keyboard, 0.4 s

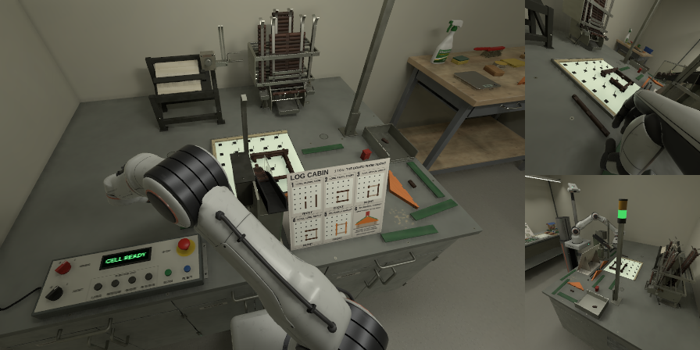R -286 766 568, -2 98 18, 86 -7 50, 12, tips 24 43 154, 24 91 156, 9 62 105, -14 57 94, -30 56 84. Base. Head -12 47. Camera 1641, 0 73 68, 100 0 0

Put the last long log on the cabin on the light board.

> d31 f39 w46 i1 e20 j5
